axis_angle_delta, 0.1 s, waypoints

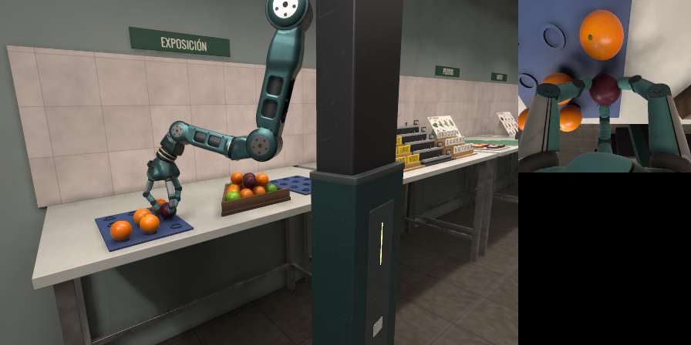R 419 224 54, 0 -1 -100, -62 -79 0, 46, tips 0 -31 152, 27 16 152, -27 16 152. Base. Camera -437 603 323, 72 -66 -19, -68 -73 -4

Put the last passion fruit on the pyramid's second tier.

position: 0.0 -2.3 1.8; rotation: 0.28 -0.87 -0.39 0.1; gripper: 3.1; thumb: 0.0 0.7 -0.2; index: -1.1 -0.6 -0.4; middle: 1.1 -0.6 -0.4
base: 0.0 0.0 0.0
